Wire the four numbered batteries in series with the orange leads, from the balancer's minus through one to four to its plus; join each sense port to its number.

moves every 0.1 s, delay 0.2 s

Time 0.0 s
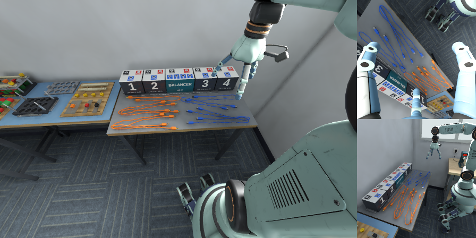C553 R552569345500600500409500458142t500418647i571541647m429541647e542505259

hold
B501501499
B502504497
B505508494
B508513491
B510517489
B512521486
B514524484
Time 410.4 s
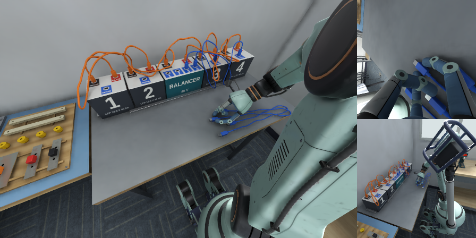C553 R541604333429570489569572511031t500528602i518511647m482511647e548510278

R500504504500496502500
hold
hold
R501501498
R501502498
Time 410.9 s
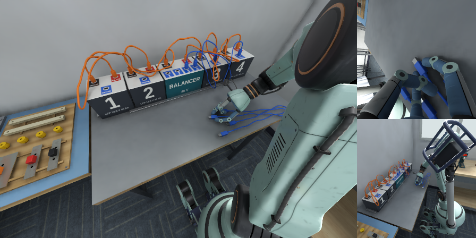C553 R541606335428567483565574515031t500528602i518510647m482510647e551512284

hold
hold
hold
Ri492495500m508495500
Ri486492497m514492497
Rm513492497
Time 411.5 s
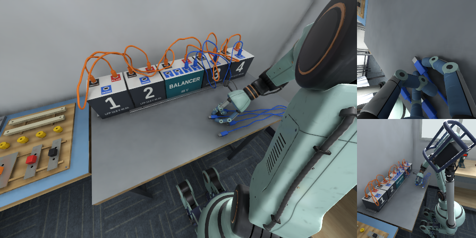C553 R541606334428567483565574515031t500528602i518510647m482511647e551512284

Ri483491494m517491494
Ri480494493m520493493
Rm520495492
Ri480498492m519498492
hold
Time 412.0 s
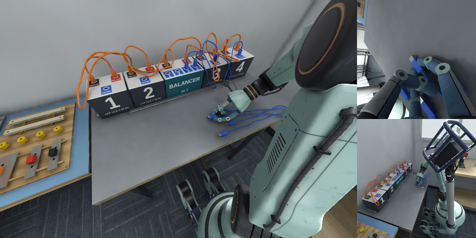C553 R541606334428567483565574515021t500528602i513502649m487502649e551512284

hold
R495489505
R490477510
R485468515
R481464518501498500500
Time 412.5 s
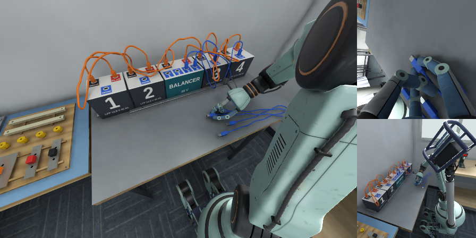C553 R540603336428567483565574515021t500528602i513502649m487502649e551512283

R483470516507493497500
R487478512514488494500
R489482509517486492500
R489483509517485492500
R488484510517485491500
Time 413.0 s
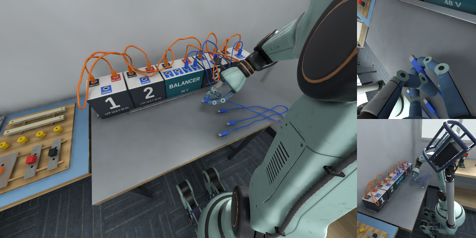C553 R531588343435574484567566534021t500528602i513502649m487502649e547510277

R488485509517485491500
R488484509517485492500
R488484509517485492500
R488485510517485491500
R488486510517485491500
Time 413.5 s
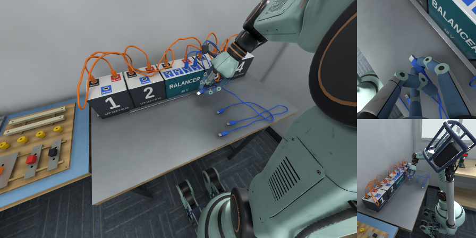C553 R525579349452587494560538570021t500528602i513502649m487502649e543508269

R487486510517485491500
R487487510517485492500
R486487510517485492500
R487488510517485492500
R486488511517485491500
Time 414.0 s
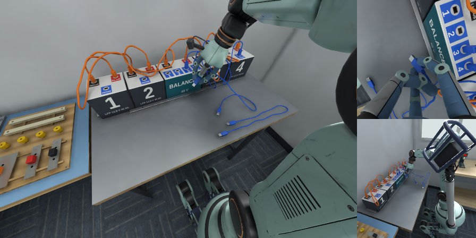C553 R519572355466593511540503592021t500528602i513502649m487502649e543506261

R486489512517485491500
R486490512518485491500
R487492512517485492500
R486493512517485492500
R486494513517485491500
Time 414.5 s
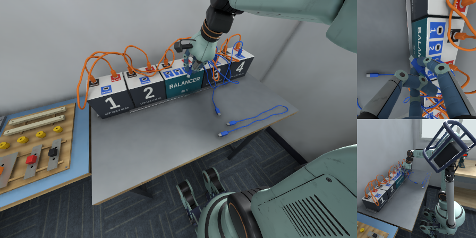C553 R511566362475591533510468594021t500528602i513502649m487502649e545505256

R486495514517485491500
R486498515517485492500
R486501517517485492500
R488505517516486492500
R489509518510492495500
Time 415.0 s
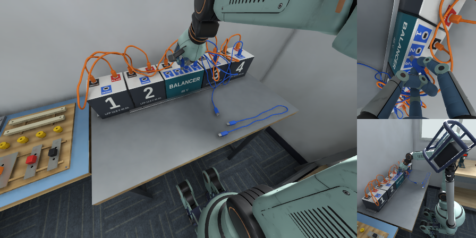C553 R504563369476582552480443580021t500528602i513502649m487502649e547505254

R491511517
R495507511
R498503504
hold
R500500500500499500500
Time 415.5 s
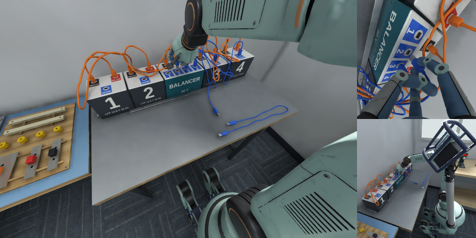C553 R499567378475575561466434567021t500528602i513502649m487502649e545505259

hold
hold
hold
hold
hold
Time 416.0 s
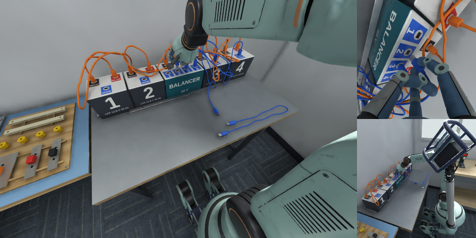C553 R499567378474575561466434567021t500528602i513502649m487502649e545505259

hold
hold
hold
hold
hold
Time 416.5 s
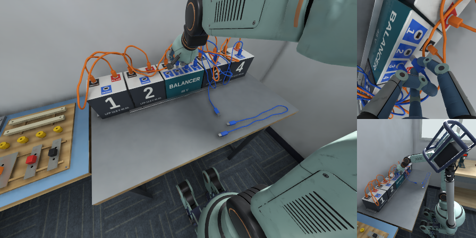C553 R499567378474575561466434567021t500528602i513502649m487502649e545505259

hold
hold
R500506500501501500500
R500511499503502500500
R500511499
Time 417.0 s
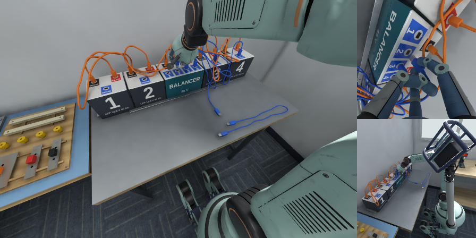C553 R499568378475575561466434567021t500528602i513502649m487502649e545505259

R500508500
R500506500
R500505500
hold
hold
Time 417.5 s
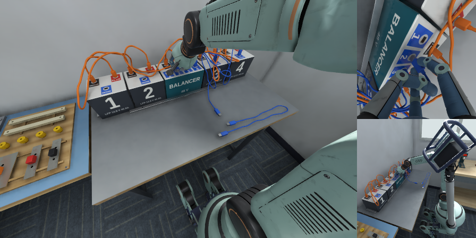C553 R499572378476573563467432566021t500528602i513502649m487502649e545505259

hold
hold
R500505500
R500509500
R500511500
R500511501
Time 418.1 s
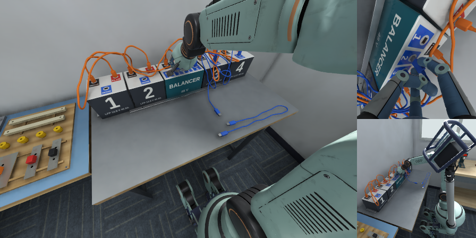C553 R499573378475573564467432566021t500528602i513503649m487503649e545505260

R500509501
hold
hold
hold
Ri510506500m492505500
Ri512507499m487507500
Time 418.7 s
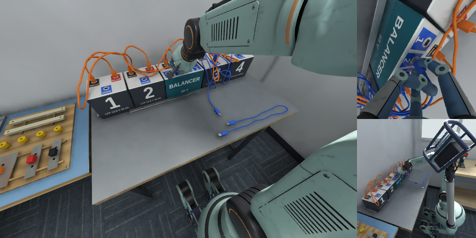C553 R499575378475573564467431565022t500528602i512506649m486505649e545505260

R499506502499500499500i511506498m487507499
Ri508504500m491505500
Ri500500501m500501499
Ri497499501m506498500
Rm508496500
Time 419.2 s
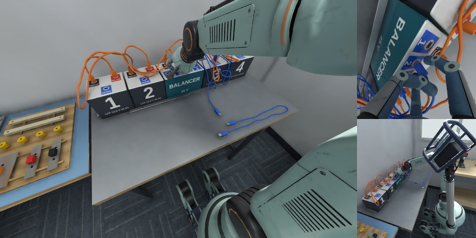C553 R499576378476574563467432566039t500528602i523512648m474512649e545506261

Rm505498499
Ri499500499m502500499
hold
Ri500501498m499502499
hold
hold
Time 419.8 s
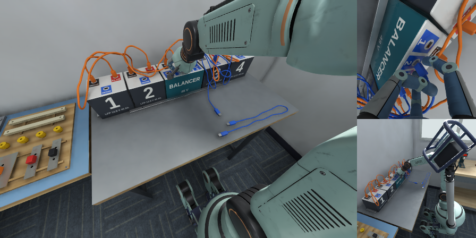C553 R499576378476574563467433566032t500528602i519510648m481510648e545506260

R501497501498498499500
R501494502495496498500
R500492503493494497500
R500491503491492497500
R500490503490491497500
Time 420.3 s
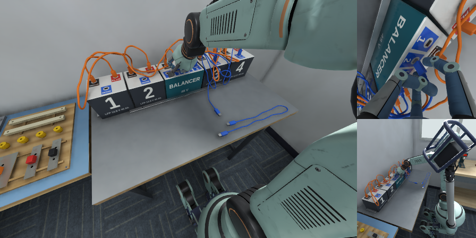C553 R499575378475576560464435567033t500528602i519511646m481511647e544506262

R500489503491492496500
R500489503491492496500
R500490503491492497500
R500492503493493497500
R501494502495495498500
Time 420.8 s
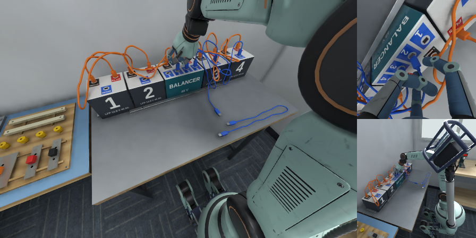C553 R499569379473588540448452570033t500528602i520511646m480511647e542508270

R501497501497498499500
hold
hold
hold
Ri487493500m512493500
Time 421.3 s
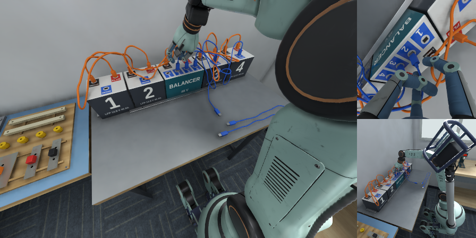C553 R499568380473591532442458570033t500528602i520511646m481511647e540510275

hold
hold
hold
Ri497498499m504498499
Ri495498499m506497498
Ri493497498m508496497
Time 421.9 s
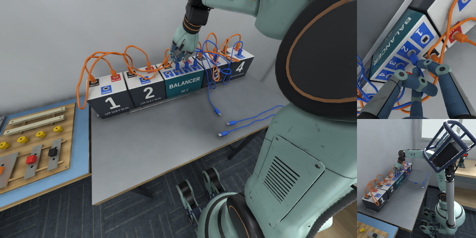C553 R499567380473591532442458570017t500528602i509505647m490505648e540510275

Ri491497497m510496495
Ri490497496m512496494
Ri490498495m513496493
Ri490499494m514497491
hold
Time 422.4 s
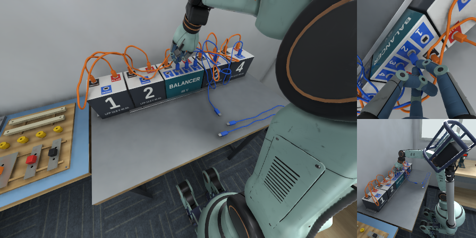C553 R499567380473591533442458570015t500528602i508503647m491504648e540510275

R500502500
R500505500
R500509500
R499513500i499501501m502501501
R499516500m503501501
